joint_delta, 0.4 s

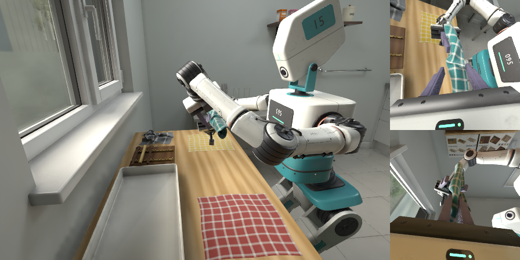R joints 71 56 -93 112 43 51 46, 419 -32 235, 8 85 52, -99 -1 17, 17. L joints 96 25 -62 72 -50 106 -15, 420 41 238, -41 -54 -74, -87 -1 49, 64. Torso joints 213. Base. Camera 561 803 485, -7 -94 -34, -100 8 -1

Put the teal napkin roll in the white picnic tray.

R500500500500500500500497 L497500500503502498503496 B500500500
